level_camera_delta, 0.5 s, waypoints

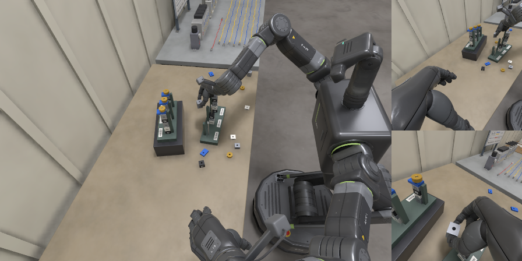R -36 703 739, -42 90 -8, -19 -1 98, 11, tips 15 27 124, 15 60 126, 7 45 63, -10 43 56, -22 42 51. L 23 536 151, 28 90 32, 76 0 -65, 96, tips 15 12 123, 21 -106 124, 4 -106 125, -13 -107 122, -28 -104 102. Base. Camera 871, -6 77 63, 100 8 0

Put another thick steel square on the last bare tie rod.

R532503430499541499489t501514497i502486495r500499500l500500500 L500500500 B500500500
